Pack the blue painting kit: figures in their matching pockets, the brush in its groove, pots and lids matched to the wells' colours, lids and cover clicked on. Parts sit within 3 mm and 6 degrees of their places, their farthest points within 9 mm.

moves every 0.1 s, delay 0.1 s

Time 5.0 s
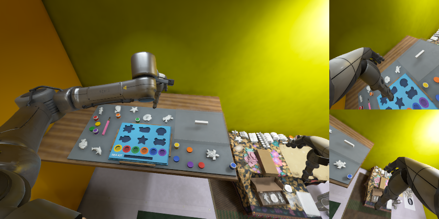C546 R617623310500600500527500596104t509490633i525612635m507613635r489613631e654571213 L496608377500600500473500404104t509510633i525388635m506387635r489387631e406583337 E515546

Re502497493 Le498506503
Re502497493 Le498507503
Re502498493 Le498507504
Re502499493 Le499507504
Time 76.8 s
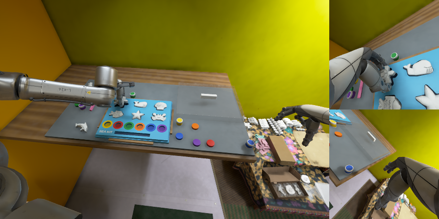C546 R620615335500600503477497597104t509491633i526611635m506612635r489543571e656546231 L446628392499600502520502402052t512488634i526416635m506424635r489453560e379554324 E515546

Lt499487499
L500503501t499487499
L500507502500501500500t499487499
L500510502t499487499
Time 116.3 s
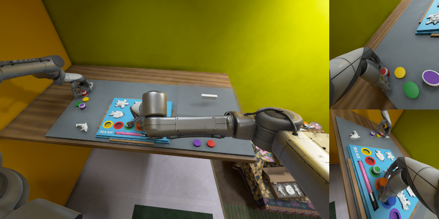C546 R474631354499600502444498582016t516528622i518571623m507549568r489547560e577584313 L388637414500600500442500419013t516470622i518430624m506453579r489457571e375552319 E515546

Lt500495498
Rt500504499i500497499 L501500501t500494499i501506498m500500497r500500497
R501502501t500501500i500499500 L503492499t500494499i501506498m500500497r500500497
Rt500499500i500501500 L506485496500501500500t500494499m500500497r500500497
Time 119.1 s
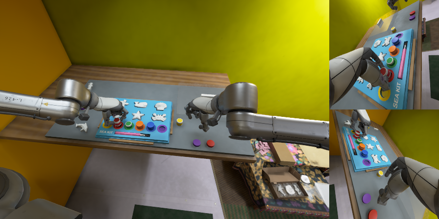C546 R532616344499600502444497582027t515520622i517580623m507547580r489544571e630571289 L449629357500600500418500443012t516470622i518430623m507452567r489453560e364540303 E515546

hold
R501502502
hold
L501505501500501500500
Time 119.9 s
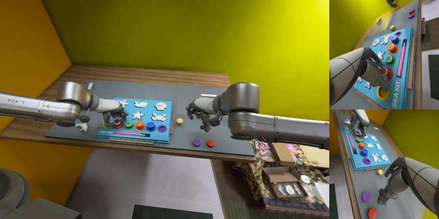C546 R532616344499600502444498582027t515520622i517580623m507547580r489544571e630571289 L448633357500600500417500444012t516470622i518430623m507452567r489453560e364542303 E515546

L501505501
L501503501
hold
Lt500494498m500499500
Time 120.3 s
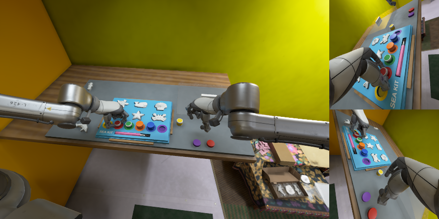C546 R532616344499600502444498582027t515520622i517580623m507547580r489544571e630571289 L449634357500600500417500444012t516470622i518430623m507452567r489453560e364543304 E515546

hold
R502503500t500499500i500501500 Lt500496499i501504499
R503511496 Lt500499500i500502500m500501500
R504520492 L501502502t500501500i500499500
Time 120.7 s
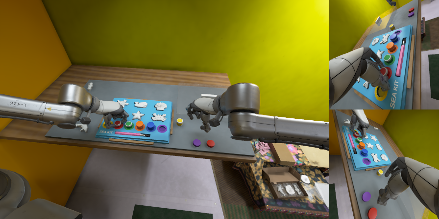C546 R533617343499600502443498582028t515520622i517581623m507547580r489544571e630572288 L449634357500600500417500444013t516470622i518430624m507451567r489453560e364543303 E515546

R506529488 L501501502
R507533486 Lt500501500
R506532487 L500499501t500501500i500499500
R504527490 L500495501t499503500i499497500
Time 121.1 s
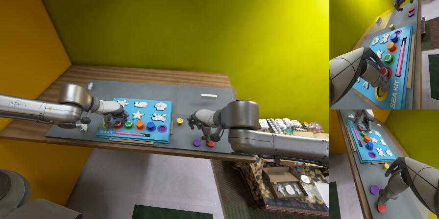C546 R535630337499600502444498583028t515520622i517581623m507547580r489544571e632581282 L448634357500600500417500444015t516472622i518429624m507452567r489453560e364543304 E515546

R502516495 L500486501t499506500i499493500m500501504r500501503
L498479504t499507500i499492500m500501506r500501506
L483481512m500499508r500501506
L468488521m500500507r500501506
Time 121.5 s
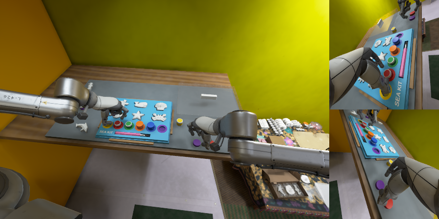C546 R535633336499600502444498582028t515520622i517581623m507547580r489544571e632584280 L445627359500600500417500444025t515478622i517421624m507453573r489455566e363537301 E515546

L457495527m500500506r500502505
L454499529
L454500529m500500502r500501502
L454500529
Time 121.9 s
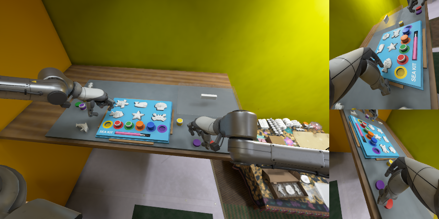C546 R535633336499600502444498582028t515520622i517581623m507547580r489544571e632584280 L427625370501600500417501444026t515479622i517420624m507453579r489457571e363532298 E515546

L454502528m500500501r500500501
L454504528
L456505527e501500502
L459506526e502501504
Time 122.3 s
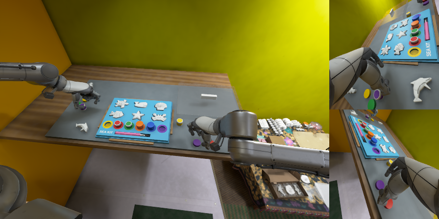C546 R535633336499600502444498582028t515520622i517581623m507547580r489544571e632584280 L407626381501600500417501444027t515479622i517420624m507453580r489457571e364533301 E515546

R502502501 L467507521
L476509515
L487507509
hold
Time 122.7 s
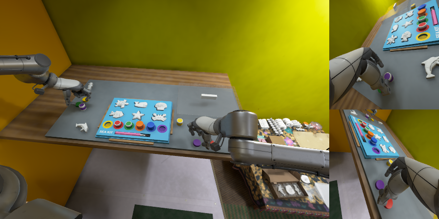C546 R535633336499600502444498582028t515520622i517581623m507547580r489544571e633584280 L396629388500600500417500444027t515479622i517420624m507453580r489457571e366536304 E515546

L500501501
hold
R501503501t500501500i500498500 L501502501t500498500i500502500
R501509501t501505500i501495500e500502499 L501509501t501495500i501505500
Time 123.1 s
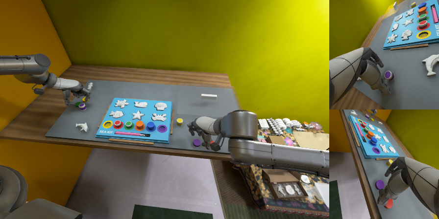C546 R535633336499600502444498582028t515520622i517581623m507547580r489544571e632584280 L396629388500600500417500444026t515479622i517420624m507453580r489457571e366536305 E515546

R501515501 L501516501i501505500
R501516501i501495500 L501517501t501496500i501505500
R501514501t500504500i500495500 L501514501t501496500i501505500
R501511501t501504500i500495500 L501511501t500496500i500505500
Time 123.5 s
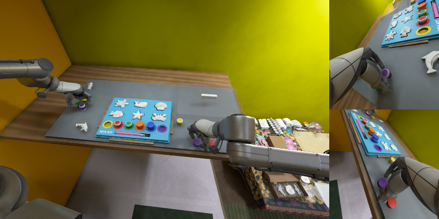C546 R535638336499600502444498582019t515525622i518574623m507547580r489544571e632587279 L396635388500600500417500444017t516473622i518427624m507453580r489457571e366539306 E515546

R501509501t500504500i500495500 L500509501t501496500i500505500
Rt501504500i501495500 Lt501496500i500505500
Rt500502500i500498500 L501503501t500499500i500502499
Rt500504499i501496498m500500497r500500497 Lt500497499i501504498m500500498r500500498
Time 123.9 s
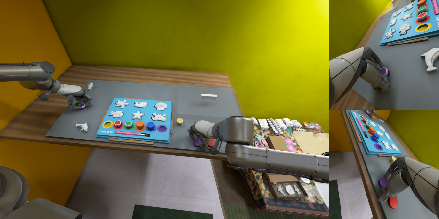C546 R535639336499600502444497582016t516527622i518572623m507547580r489544571e632588279 L396637388500600500417500444013t516471622i518430624m507453580r489457571e367540307 E515546

R501507500499501500500t500505499i501495498 Lt500495498i501506497m500500496r500500497
Rt500506500m500500496r500500497 Lt500494499r500500497
Rt500505500m500500497r500500497 Lt500494499m500500497r500500497
Rt500505500m500500497r500500497 L502500501500501500500t500494499m500500497r500500497
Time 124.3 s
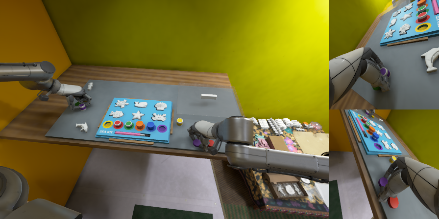C546 R535639336499600502444498583016t516527621i518571622m507547576r489544568e632588279 L396637388500600500417500444012t516470622i518431623m507453576r489456568e367540307 E515546

Rt500505500m500500497r500500497 L504493500500502500500t500494499m500500497r500500497
Rt500505500m500500497r500501497 L510485499500503500500t500495499m500500497r500500497
L524483494500509500500t500495499m500500497r500499497
Rt500505500m500500497r500501497 L539485488499515500500
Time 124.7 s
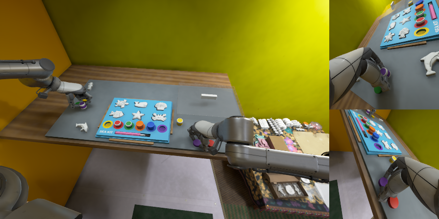C546 R535639336499600502444498583016t516527621i518571622m507547572r489544564e632588279 L401632386500600500414500449012t516470622i518431623m507453572r489456564e366538306 E515546

L549487484499519500500t500494499m500500497r500499497e500488497
Rt500505500m500500497r500501498 L553488483500520500500e502489501
L555491483500521500500
Rt500505500m500501498r500501499 L555492482499521500500t500495499m500499498r500499499
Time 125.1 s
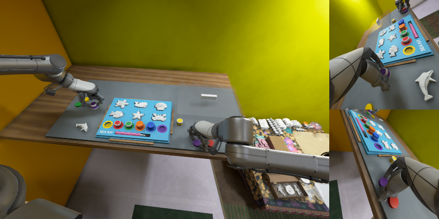C546 R535640336499600502444498583016t516527621i518571622m507547569r489546561e631588279 L422626379499600501403500476012t516470622i518431623m507453569r489455561e368536309 E515546

L554492483499521499500
L555493483499521499500
L555494483499521500500e511497514
L556495482500521500500
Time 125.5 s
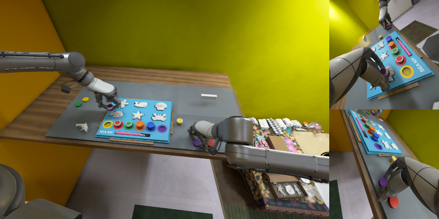C546 R535640336499600502444498583016t516527621i518571622m507548568r489546561e631588279 L445623371500600500400500507013t516470622i518431623m507452568r489454561e374538316 E515546

L556496482500521500500
L555497482499521500500
L555498483499521499500t500494498i501505499m500499500r500499499e524502524
L555500483499521499500
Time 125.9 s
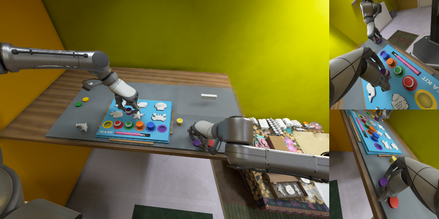C546 R535640336499600502444498583016t516527621i518571622m507548568r489546561e631588279 L468621362500600500407500537013t516470622i518431623m507452568r489454560e384540328 E515546

L556502482500521500500
L555505482500521500500
L551509484500520500500e536510524
L545514487499517499500e536508521
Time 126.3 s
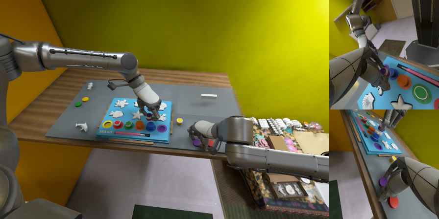C546 R535640336499600502444498583016t516527621i518571622m507548568r489546561e631588279 L490622354499600500423499563013t516470622i518430624m507451568r489453560e400546340 E515546

L530519491499511499500e525509514
L515521496500505500500
L504515500
hold
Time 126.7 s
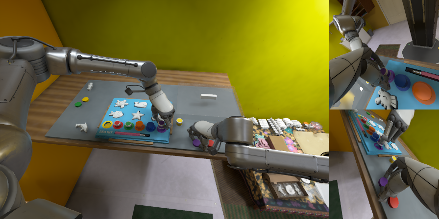C546 R535640336499600502444498583016t516527621i518571622m507548568r489546561e631588279 L498629351499600500430500571013t516470622i518430624m507451568r489453560e409551344 E515546

L500502502500500499500
hold
hold
hold
hold
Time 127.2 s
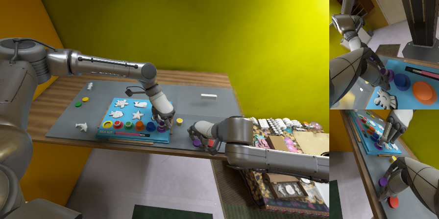C546 R535640336498600502444498583016t516527621i518571622m507548568r489546561e631588279 L498629352500600500430500571013t516470622i518430624m507451568r489453560e409551344 E515546

hold
L500502502
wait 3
L500505502
L500509502
L500512502
L501512502
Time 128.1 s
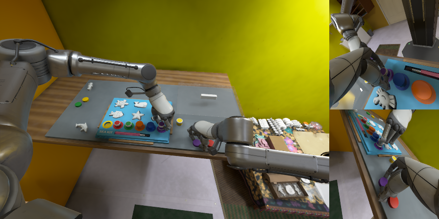C546 R535640336499600502444498583016t516527621i518571622m507548568r489546561e631588279 L498631352500600500430500571013t516470622i518430624m507451568r489453560e409553344 E515546

L501509502
L500507502t500496500i501506498
hold
hold
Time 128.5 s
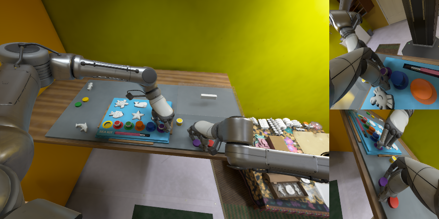C546 R535640336498600502444498583016t516527621i518571622m507548568r489546561e631588279 L498634352500600500430500571013t516470622i518430624m507451568r489453560e409554344 E515546

hold
Lt500497499i500503499
L500503502t500500499i500501500
Lt500501500i500499500
L501501502
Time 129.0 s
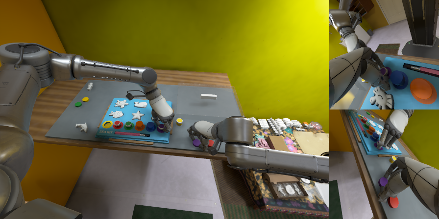C546 R535640336498600502444498583016t516527621i518571622m507548568r489546561e631588279 L498634352500600500430500571014t516471622i518429624m507451568r489453560e409554344 E515546

L501499502t500501500i500499500
R501504501 L501496501t500502500i500499500
R500497501 L500487501t499505500i499495500m500500501r500500501
R498490502 L497479503500499500500t499508500i499491499m500501505r500502505
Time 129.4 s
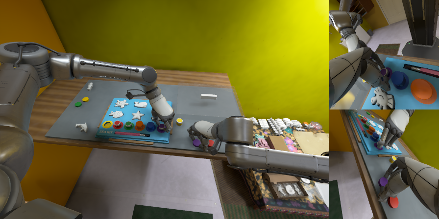C546 R535639336499600501444498583016t516527622i518571623m507548568r489546561e631587279 L498631352500600500430500571018t516473622i518427624m507451568r489453560e409553344 E515546

R487484507 L483480509500495500500t499508500i499491499m500501506e478478489
R473484512 L466487514499491500500t499505500m500500506r500501506e466480482
R462485518 L453494519499488500500m500500506r500501506e460484477
R458486520 L449499521499487500500m500501505r500501506e458488473
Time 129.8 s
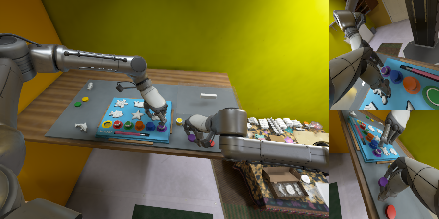C546 R525632340499600502444498583016t516527622i518571623m507548568r489546561e624585288 L486624356501600500422501563029t515480622i517418623m507452575r489455567e398546339 E515546

R456489521 L449502521499486500500m500501504r500501504e461489472
R457490520 L450502521500486500500m500501503e464489472
R460493518 L450504521500486500500e467491472
R464496517 L449503521500486500500e471488473
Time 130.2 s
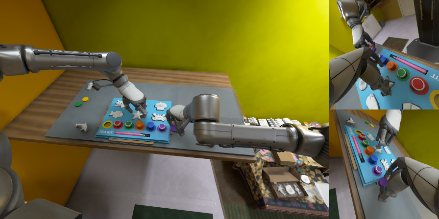C546 R507627348499600501444499583016t516527622i518571623m507548568r489546561e608584301 L464625365502600499411502545029t515481622i517418623m507453580r489456571e385544328 E515546

R473502513 L449504520500487501500
R483505509 L450504521500487501500
R493505505 L451504520500486501500
L450504521500486500500
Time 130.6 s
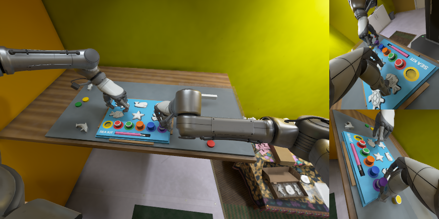C546 R499628352499600501444498583016t516527622i518571623m507548568r489546561e599585306 L443626373501600499404502527029t515481622i517418623m507453580r489456571e377542320 E515546

R501502501 L450504521500487500500
Rt501506499i500496499r500501499 L449506521500486500500e487493483
L450506521500486501500
L450506521500486501500
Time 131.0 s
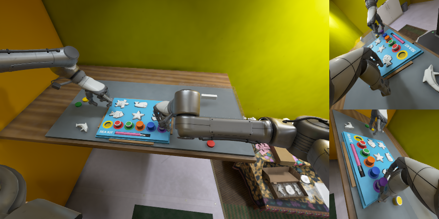C546 R498628352499600502444498583016t516528622i518572623m507548568r489547560e599585306 L421627382502600500400502507029t515481622i517418623m507453580r489456571e373542316 E515546

L450506520500487501500
L450507520500487500500
L451508520501487500500e496501495
L454509519501487501500
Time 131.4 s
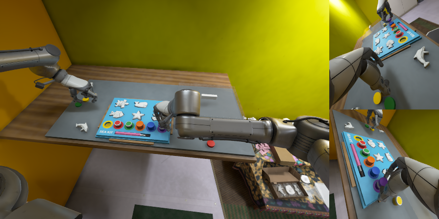C546 R499628352499600502444498583016t516528622i518572623m507548568r489547560e600585306 L400630390503600500401503487029t515481622i517418623m507453580r489456571e372545315 E515546

L463510516500490501500
L473510512500492501500
R501502501500499500500 L486507507
L495503503
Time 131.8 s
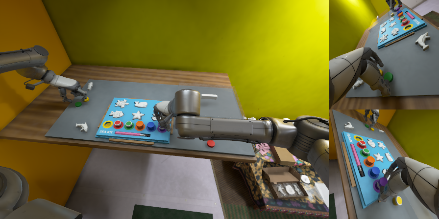C546 R499628352499600502444498583016t516528622i518572623m507548568r489547560e600585305 L387633394503600500403503476029t515481622i517418623m507453580r489456571e374549317 E515546

hold
hold
hold
hold
R502504501 L501508502t500497500i500503500
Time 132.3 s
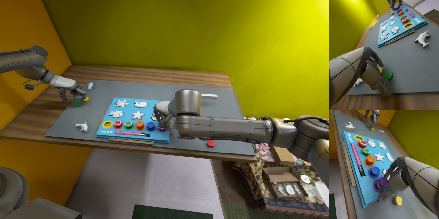C546 R499628352499600502444498583016t516528622i518572623m507548568r489547560e600585306 L387633394502600501403502476029t515481622i517418623m507453580r489456571e374549317 E515546

R502507501 L501515502t501496500i500504500
R502509501 L501517501t501496500i500504500
R501509501 L501514501t501496500i501504500
R501507500 L501511501t501496500i501504500
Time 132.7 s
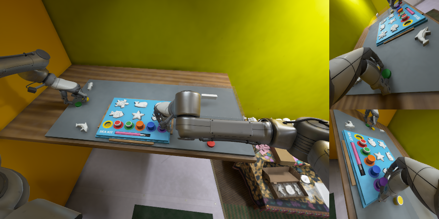C546 R499630352499600502444498583016t516528622i518572623m507548568r489547560e600586305 L387638394502600500403502476023t515477622i517422623m507453580r489456571e375552318 E515546

L501508501t501496500i501504500
L501506501t501496501i500504501
Li500504501
Lt501496501i500504501
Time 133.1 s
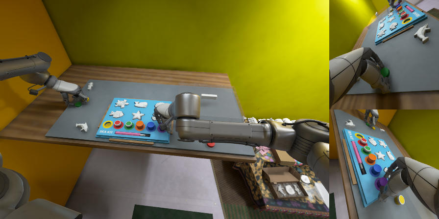C546 R499631352499600502444498583016t516528622i518572623m507548568r489547560e600587305 L387639395502600501403502476017t516473622i518426623m507453580r489456571e375553319 E515546

Lt500499500i500501500
Lt500497499i500503499m500500498r500500499
Lt500495499i501505498m500500496r500500497
Rt501503499 L500504502
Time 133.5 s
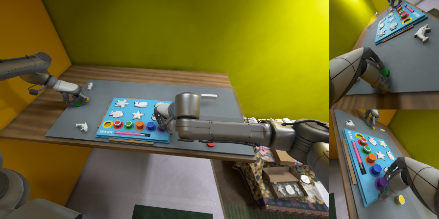C546 R499631352499600502444498583016t516528622i518572623m507548568r489547560e599587305 L387639395502600501403502476016t516472621i518428623m507453578r489456570e375554319 E515546

Rt500501500i500499500 L501496501t500495500m500500496r500500497
R501503502t500499500i500501500 L505487499500502500500t500495500m500500497r500500497
R501502501 L519482492500507500500
Rt500499500i500501500 L534483484500513500500t500495499i500506499m500500497r500500497e490474486
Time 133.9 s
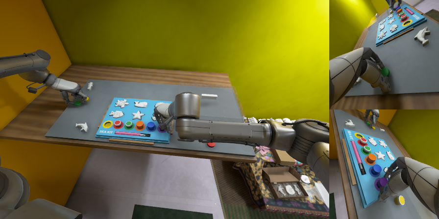C546 R499631352499600502444498583018t516527622i518573623m507548568r489547560e600587305 L390635393502600501402502480015t516472622i518428623m507453574r489456566e373550316 E515546

R501500500i500501500 L544486478500517500500
R501500501t499497500i499503500 L548489476499519500500t500494499m500500497r500499497
R501499501t499494500i499507500m500499504r500498503 L550492475499520500500t500494499m500500497r500499497
R501498501m500499507r500499505 L550493476499521499500
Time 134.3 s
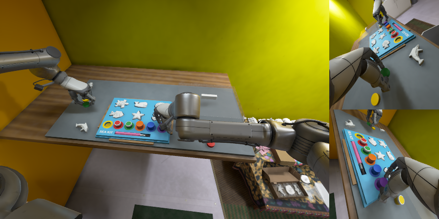C546 R499631352499600502444498583022t515524622i517577623m507548569r489547560e600587305 L409630383501600500400501506015t516472622i518428624m507453571r489455563e372544314 E515546

R501495501m500499509r500499506e500492503 L551494475499521499500t500494499i501506498m500499498r500499498
R502491501m500500507r500499506 L552495475499520500500
R509487499m500500505r500499505 L552496474499520500500e504492504
R518485497r500498505 L551497475499520499500t500495498m500499499r500499499e506494506
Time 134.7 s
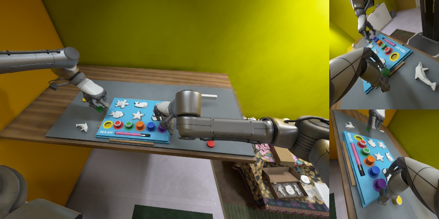C546 R500627351499600502444498583027t515520622i517581623m507547578r489545568e601584305 L430627372501600499406502535015t516472622i518428624m507452569r489454561e374543317 E515546

R532485493 L551497475499520499500e508497509
R544486490m500500501 L550498475500520500500
R551487489 L548500476500519500500
R553489488 L543502479499517500500
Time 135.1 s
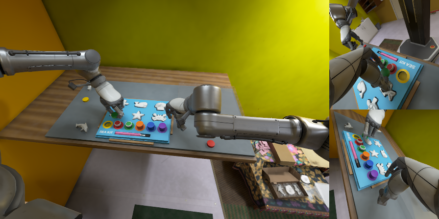C546 R516620347499600502444497583027t515520622i517581623m507547580r489543571e616578298 L451626361501600499421501561016t516472622i518428624m507451568r489454560e380544324 E515546

R553490488e544480469 L534505484499513500500
R551492488e543479466 L523507490500509499500
R543496491e534484469 L512506495500505499500
R532500493e524489475
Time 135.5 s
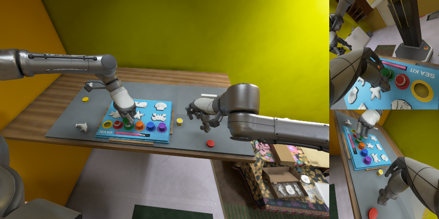C546 R536616342498600502444497583027t515520622i517581623m507547580r489543571e633572285 L461627355501600499430502572016t516472622i518428624m507451568r489454560e384547329 E515546

R518503496 L501502501
R507502500 Lt500495499
hold
hold
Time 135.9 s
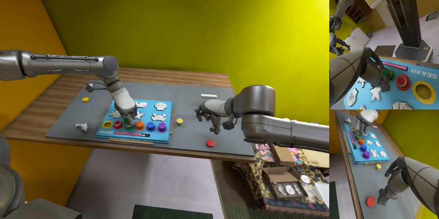C546 R541616341499600502444498583027t515520622i517581623m507547580r489543571e636570281 L461628355502600499430502572016t516472622i518428624m507451568r489454560e385547329 E515546

L501504502
L501507502t500495499
L501510501t500495499
L500510501t500495499
